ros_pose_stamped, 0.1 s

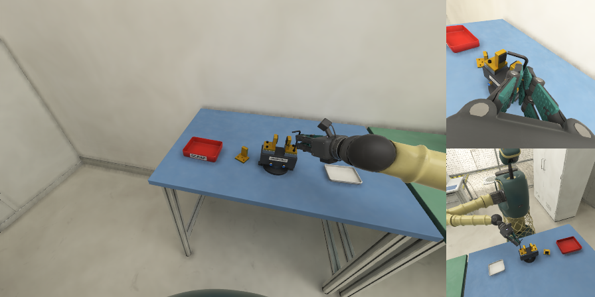R 670 -219 170, 81 34 -48, 39 -92 1, 5. Base. Camera 136 8 550, 78 8 -63, 10 -99 0
pose: {position: {x: 0.6703, y: -0.2186, z: 0.1704}, orientation: {x: -0.844, y: -0.174, z: -0.498, w: 0.099}}
gripper: {position: 0.0052}
base: {forward: 0.0000, left: 0.0000, turn_left: 0.000}

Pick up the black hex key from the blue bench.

pose: {position: {x: 0.6703, y: -0.2183, z: 0.1701}, orientation: {x: -0.844, y: -0.174, z: -0.498, w: 0.099}}
gripper: {position: 0.0312}
base: {forward: -0.0001, left: 0.0000, turn_left: 0.000}
